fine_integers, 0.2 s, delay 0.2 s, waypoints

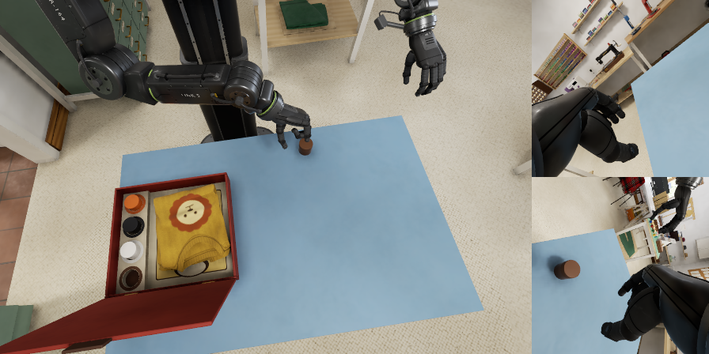R 328 208 957, 42 8 -91, -21 98 -1, 29, tips 13 10 104, 13 68 106, 5 36 62, -9 34 55, -18 32 50. L 237 509 1002, 25 6 -97, -95 -19 -26, 40, tips 12 -13 104, 18 -66 105, 3 -66 105, -10 -66 102, -23 -68 92. Base. Camera 666 118 1529, -40 1 -91, 11 99 -4
32817,20776,95743,-2845,26904,519,2919,1270,1047,10436,1282,6824,10559,521,3627,6246,-864,3428,5531,-1812,3245,5039,23740,50914,100250,-22702,18490,-2328,4023,1248,-1304,10448,1756,-6569,10525,328,-6604,10538,-1039,-6589,10209,-2327,-6757,9191,0,0,0

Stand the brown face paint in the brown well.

30625,23295,95497,-2466,27002,504,3040,1196,1032,10434,1300,6849,10563,523,3628,6256,-867,3431,5526,-1763,3347,4910,23727,50874,100284,-22696,18486,-2335,4012,1213,-1131,10451,1752,-6630,10486,292,-6658,10510,-1077,-6603,10252,-2335,-6757,9242,1,-7,0
